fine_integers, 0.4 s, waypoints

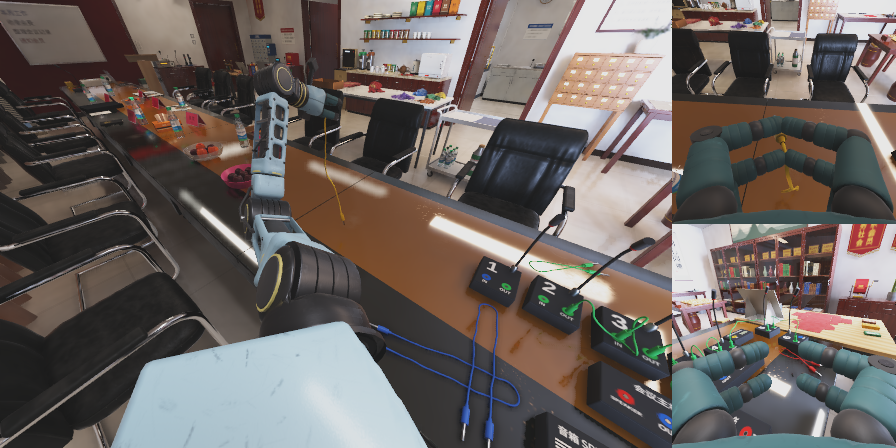R 490 -82 259, 92 -40 -4, -40 -92 1, 24, tips 19 -20 109, 19 20 109, -19 20 109, -19 -20 109. L 212 814 462, 70 58 -42, 64 -77 0, 0, tips 19 3 110, 19 -7 111, -19 -5 109, -19 7 109. Base. Head 78 40. Camera 69 87 633, 16 75 -64, 98 -21 0
49045,-8174,25898,20428,-4143,19512,2441,1856,-2043,10894,1857,2019,10923,-1857,1991,10918,-1857,-2004,10893,21238,81445,46248,-22318,-8122,-14287,0,1857,324,10978,1857,-654,11095,-1857,-518,10868,-1857,710,10886,0,0,0,13565,6917

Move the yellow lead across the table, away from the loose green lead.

49075,-8211,25879,20311,-4086,19693,2479,1857,-2084,10907,1857,2037,10929,-1857,2008,10930,-1857,-1992,10901,14878,77578,41704,-23593,-6977,-14290,0,1857,-595,10198,1857,796,9875,-1857,597,9959,-1857,-492,9956,8,-8,1,13555,6919
